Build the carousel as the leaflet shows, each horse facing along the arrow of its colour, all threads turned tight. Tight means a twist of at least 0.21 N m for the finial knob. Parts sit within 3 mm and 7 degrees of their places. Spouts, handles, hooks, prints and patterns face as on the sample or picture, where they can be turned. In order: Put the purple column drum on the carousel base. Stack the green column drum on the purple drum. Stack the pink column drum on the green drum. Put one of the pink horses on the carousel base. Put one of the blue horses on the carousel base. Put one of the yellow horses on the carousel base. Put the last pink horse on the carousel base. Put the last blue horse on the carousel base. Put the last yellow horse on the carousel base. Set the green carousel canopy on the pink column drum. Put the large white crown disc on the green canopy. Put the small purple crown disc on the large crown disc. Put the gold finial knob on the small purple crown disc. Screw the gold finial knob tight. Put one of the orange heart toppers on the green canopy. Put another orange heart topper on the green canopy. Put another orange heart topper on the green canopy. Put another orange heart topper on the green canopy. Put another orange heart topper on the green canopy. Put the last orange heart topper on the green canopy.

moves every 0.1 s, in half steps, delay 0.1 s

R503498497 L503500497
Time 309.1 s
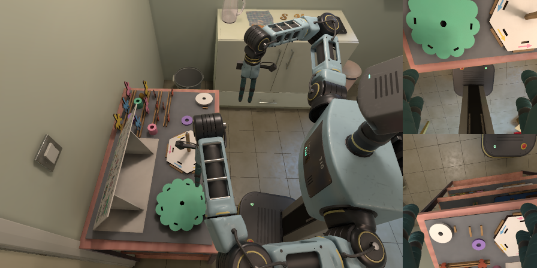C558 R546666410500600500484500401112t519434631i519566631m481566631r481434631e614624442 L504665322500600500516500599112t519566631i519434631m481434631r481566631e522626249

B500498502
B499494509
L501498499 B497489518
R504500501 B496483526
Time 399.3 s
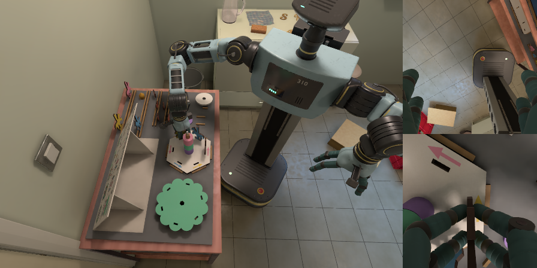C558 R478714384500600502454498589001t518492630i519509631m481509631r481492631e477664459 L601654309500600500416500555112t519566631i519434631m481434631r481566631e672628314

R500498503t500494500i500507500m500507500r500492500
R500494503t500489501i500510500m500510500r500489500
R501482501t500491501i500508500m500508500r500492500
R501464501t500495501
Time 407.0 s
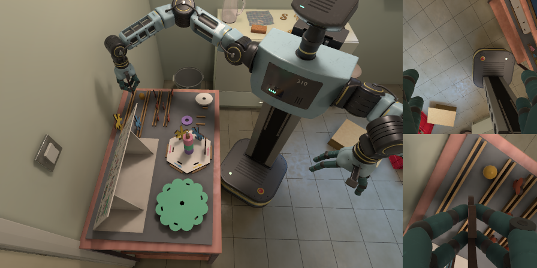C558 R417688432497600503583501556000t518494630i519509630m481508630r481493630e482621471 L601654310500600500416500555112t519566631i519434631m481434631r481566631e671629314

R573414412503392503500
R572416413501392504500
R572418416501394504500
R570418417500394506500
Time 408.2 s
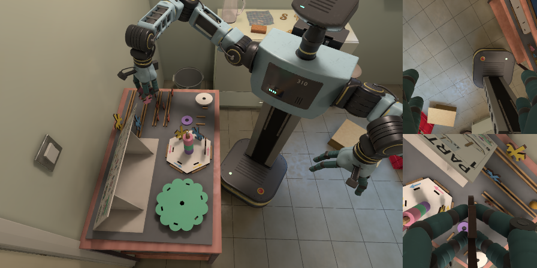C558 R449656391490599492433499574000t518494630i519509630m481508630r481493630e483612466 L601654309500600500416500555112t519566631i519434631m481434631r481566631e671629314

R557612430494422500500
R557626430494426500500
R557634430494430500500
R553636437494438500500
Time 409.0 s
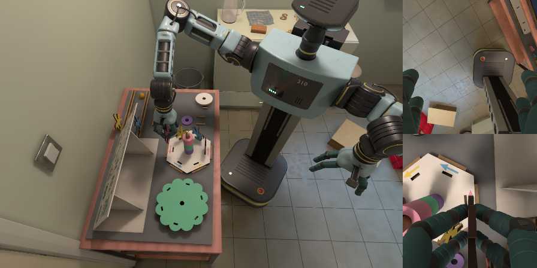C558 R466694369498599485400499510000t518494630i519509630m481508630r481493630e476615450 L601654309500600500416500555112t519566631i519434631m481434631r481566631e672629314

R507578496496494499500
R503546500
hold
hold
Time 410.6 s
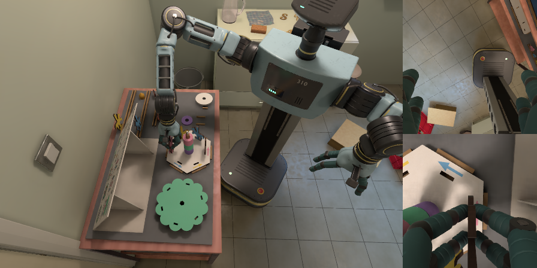C558 R467709368500598483400500504000t518493630i519509630m481508630r481493630e474618444 L601654309500600500416500555112t519566631i519434631m481434631r481566631e672629314

R500510506
R501510507499500504500
R500510506
R501508504
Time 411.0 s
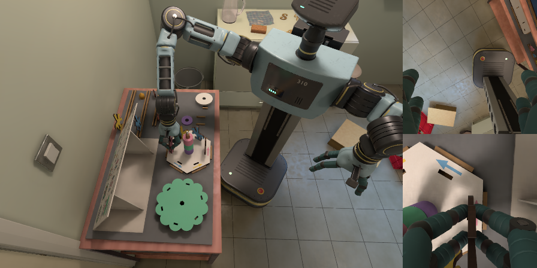C558 R467711368498598483400499504000t518493630i519509630m481508630r481493630e474618444 L601654309500600500416500555112t519566631i519434631m481434631r481566631e672629314

R501506507
R504502510
R505502514
R507502518
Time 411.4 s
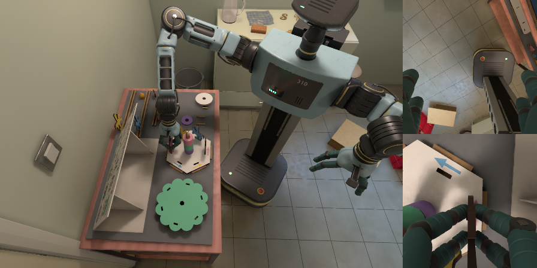C558 R467711369497598482400498504000t518493630i519509630m481508630r481493630e474618445 L601654309500600500416500555112t519566631i519434631m481434631r481566631e672629314

R507502518
R507502518
R505502514503500500500
R503504509508500500500
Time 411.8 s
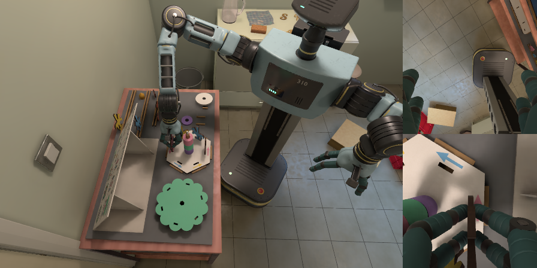C558 R468711371497598482400498504000t518493630i519509630m481508630r481493630e474619447 L601654309500600500416500555112t519566631i519434631m481434631r481566631e672629314

R500506503513500499500
R500508497518500499500
R499508493521500499500
R497508489524500499500
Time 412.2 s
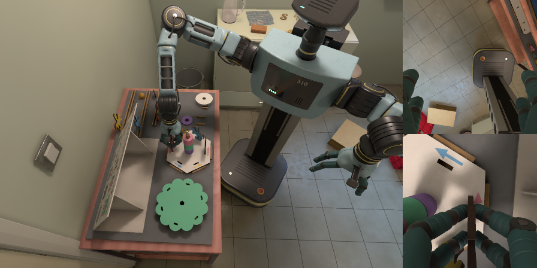C558 R468712371497599486400498504000t518493630i519509630m481508630r481493630e474618444 L601654309500600500416500555112t519566631i519434631m481434631r481566631e672629314

R500512489521500499500
R500516492
R501516496508500500500
R501514499
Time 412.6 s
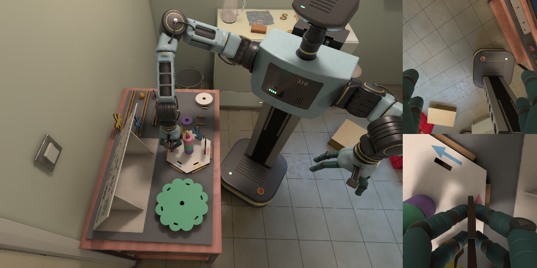C558 R467713370498600498400498504000t518493630i519509630m481508630r481493630e474616435 L601654309500600500416500555112t519566631i519434631m481434631r481566631e672629314

hold
R500506500501500499500
hold
Rt500521488
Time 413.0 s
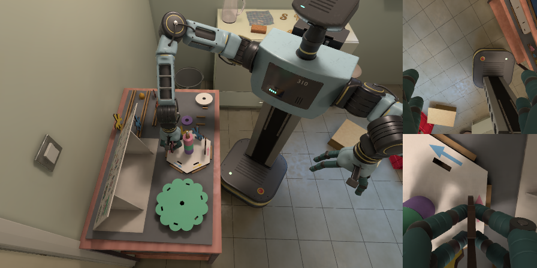C558 R468714369498600500400498504000t518493630i519509630m481508630r481493630e474616432 L601654310500600500416500555112t519566631i519434631m481434631r481566631e672629314

hold
Rt500512494i500479488m500479488r500520488
R500504503t500501499i500498499m500498499r500502499
R500502503t500498500i500502500m500502500r500498500
Rt500496500i500504500m500504500r500496500
R500500503t500491500i500509500m500508500r500491500
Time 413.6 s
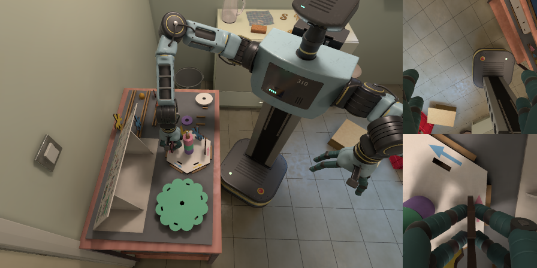C558 R467714369498600500400498504003t518492630i519510630m481510631r481491631e474616432 L601654309500600500416500555112t519566631i519434631m481434631r481566631e672629314

R501496501t500490500i500510500m500510500r500490500
R503488503t500492501i500506501m500507501
R503474503t500497501r500496501
R501450501
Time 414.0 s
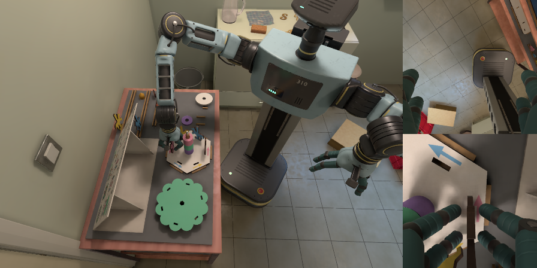C558 R467714369499600500400499504021t518482630i519519630m481518631r481482631e474616433 L601654309500600500416500555112t519566631i519434631m481434631r481566631e672629314

R501414501
R497382506500506500500
R490362510500516500500
R477352520500534500500
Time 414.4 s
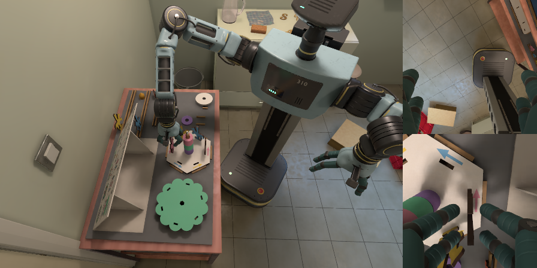C558 R467703369498600500400498504022t518481631i519519631m481519631r481481632e475613438 L601654309500600500416500555112t519566631i519434631m481434631r481566631e672629314

R463348531500560500500
R451350539501582499500
R444356543501598499500e524470536
R443368545501608499500
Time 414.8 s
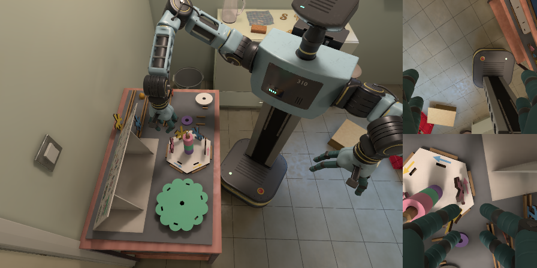C558 R462679373498600499405499531022t518481631i519519631m481519631r481481632e479607447 L601654309500600500416500555112t519566631i519434631m481434631r481566631e672629314

R444384543501612499500
R446408542500614500500
R447434540501614501500
R447456540501614501500
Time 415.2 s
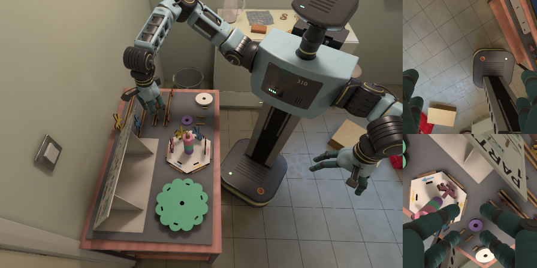C558 R453660380500600500439500579022t518481631i519519631m481519631r481481632e483603451 L601654309500600500416500555112t519566631i519434631m481434631r481566631e672628314

R449474539501614501500
R449486539500612500500
R447492540500612500500
R449496542500612500500
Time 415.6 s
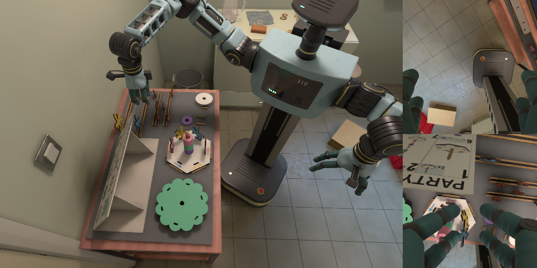C558 R444654386500600500498500600022t518481631i519519631m481519631r481481632e485600451 L601654309500600500416500555112t519566631i519434631m481434631r481566631e672628314

R449502542501612501500
R450518540500606503500
R451546536500596503500
R454580533500584503500
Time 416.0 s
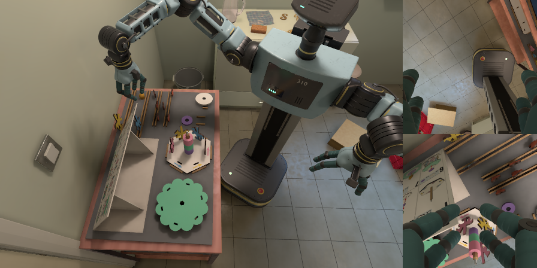C558 R435655392500600500557500582022t518481631i519519631m481519631r481481632e486599450 L601654309500600500416500555112t519566631i519434631m481434631r481566631e672628314

R459616532500574500500
R461638529500566500500
R466646528500556500500
R473632524500546503500
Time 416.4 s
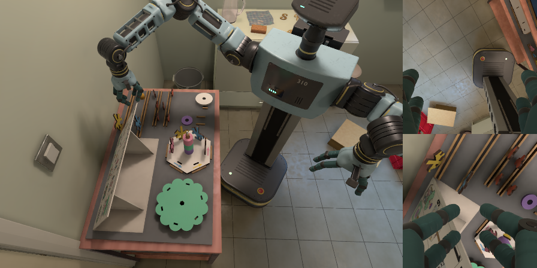C558 R428671397501600500587499550022t518481631i519519631m481519631r481481632e482603450 L601654309500600500416500555112t519566631i519434631m481434631r481566631e672628314

R480604520500534503500
R489570514500522503500
R496538507
R500516503499504501500
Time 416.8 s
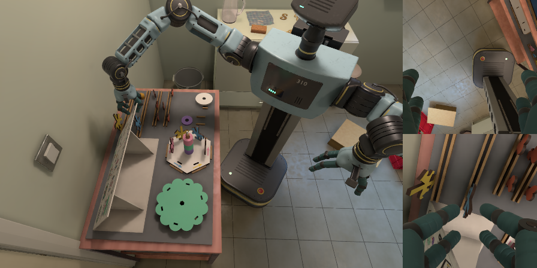C558 R424690400500600501596500530022t518481631i519519631m481519631r481481632e478609448 L601654310500600500416500555112t519566631i519434631m481434631r481566631e672628314

hold
hold
hold
hold
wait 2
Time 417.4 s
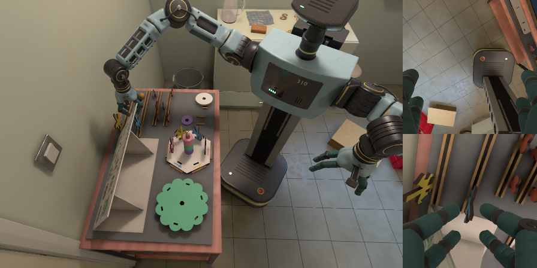C558 R424692401500600500596500528022t518481631i519519631m481519631r481481632e478609448 L601654309500600500416500555112t519566631i519434631m481434631r481566631e672628314

R504498501
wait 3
R504500499500510500500
R504506496500522500500
R506516492500542500500
R506528489500554500500
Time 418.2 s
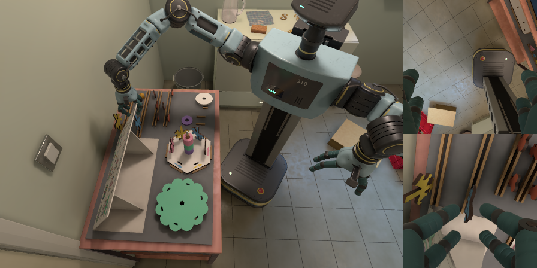C558 R424692400500600500597500524022t518481631i519519631m481519631r481481632e478609447 L601654310500600500416500555112t519566631i519434631m481434631r481566631e672628314

R507552490500546500500
R504574493500530500500
R503588497
R501588501
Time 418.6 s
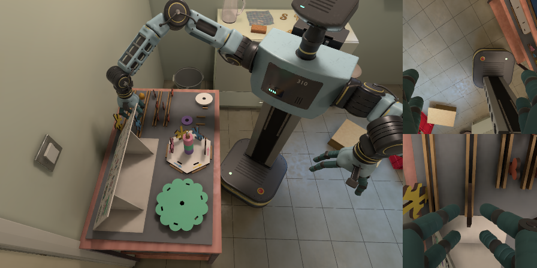C558 R424699398500600501600500499022t518481631i519519631m481519631r481481632e477610443 L601654309500600500416500555112t519566631i519434631m481434631r481566631e672628314

R503572503
R503554503
R504532501
hold
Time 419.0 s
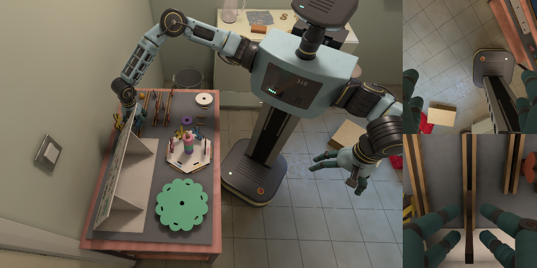C558 R424712398500600501600500497022t518481631i519519631m481519631r481481632e474616440 L601654309500600500416500555112t519566631i519434631m481434631r481566631e672628314

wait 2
R501498501
hold
Rt500505500i500495500m500494500r500506500
R501500501
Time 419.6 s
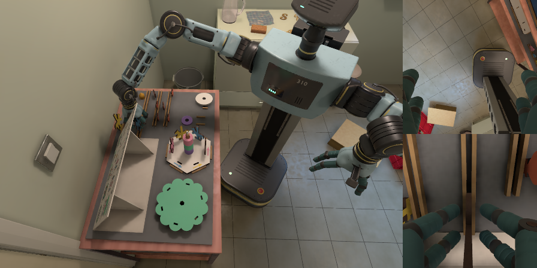C558 R424714398500600500600500497022t518481631i519519631m481519631r481481632e474617440 L601654309500600500416500555112t519566631i519434631m481434631r481566631e672628314

Rt500505500i500495500m500494500r500506500
Rt500505500i500495500m500494500r500506500
Rt500505500i500495500m500494500r500506500
Rt500505500i500495500m500494500r500506500
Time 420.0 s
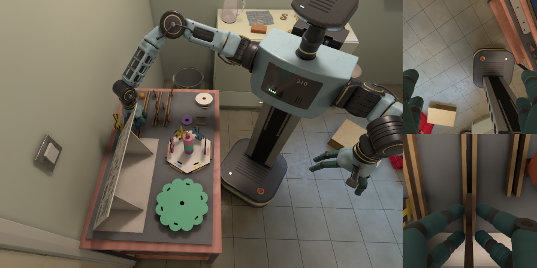C558 R424714398500600500600500497011t518487631i519514631m481513631r481487632e473617440 L601654309500600500416500555112t519566631i519434631m481434631r481566631e672628314

Rt500505500i500495500m500494500r500506500
Rt500501500i500497500m500499499r500502499
Rt500509496i500486493m500484492r500516492
Rt500518490i500472483m500471482r500529482
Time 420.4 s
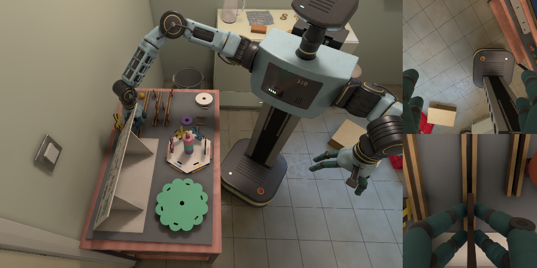C558 R424714398500600500600500497003t518491632i519511632m481510632r481490632e473617440 L601654309500600500416500555112t519566631i519434631m481434631r481566631e672628314

Rt501524484i500464473m500463472r500537472
Ri500466475m500464473r500536473
R503488500
R503472500t500522487r500535474
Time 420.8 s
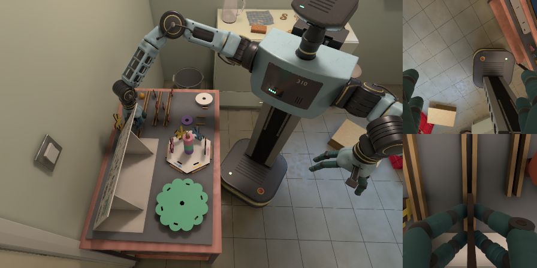C558 R424715398500600500600500497000t519493630i519508630m481508631r481492631e473617440 L601654309500600500416500555112t519566631i519434631m481434631r481566631e672628314

R503442500
R504408501
R506376500
R509352497
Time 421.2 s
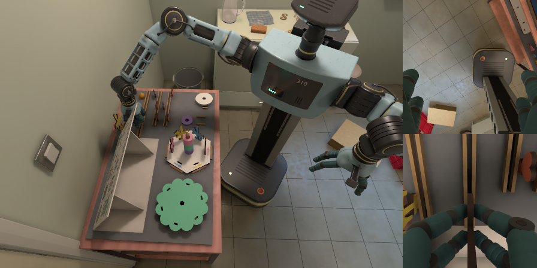C558 R424707398500600500600500497000t518493630i519508630m481508631r481492631e475614442 L601654309500600500416500555112t519566631i519434631m481434631r481566631e672628314

R510338496500498500500
R511330494
R514330492503494500500
R519334487503492500500e530458499
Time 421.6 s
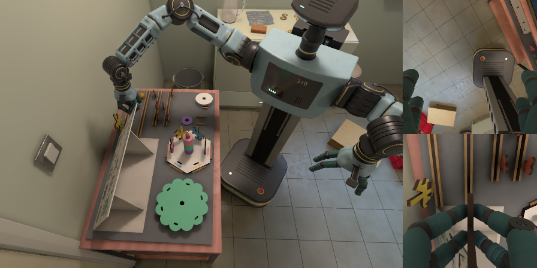C558 R425683397499600500600501497000t518493630i519508630m481508631r481492631e481604446 L601654310500600500416500555112t519566631i519434631m481434631r481566631e672628314

R527342479503488500500e523468495
R536348471504484499500e516478490
R546368464504478499500e512482483
R554392455504472499500e506488480
